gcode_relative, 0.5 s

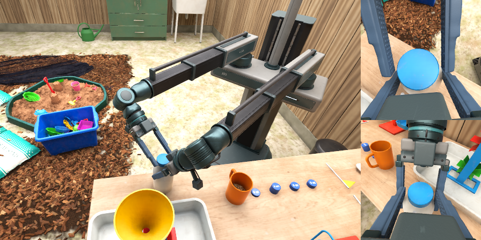R 870 -107 967, 13 81 -58, 99 -15 1, 57. L 871 -99 906, -8 -55 -83, -99 14 0, 72. Camera 1245 174 1542, -65 -39 -65, -56 83 7

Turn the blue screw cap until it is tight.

T1 G91 G1 X0.9 Y-0.7 Z0.3 A0.2 B0.2 C13.2 S16.8
T2 G91 G1 X0.2 Y0.0 Z-0.5 A0.0 B0.0 C0.0 S62.6
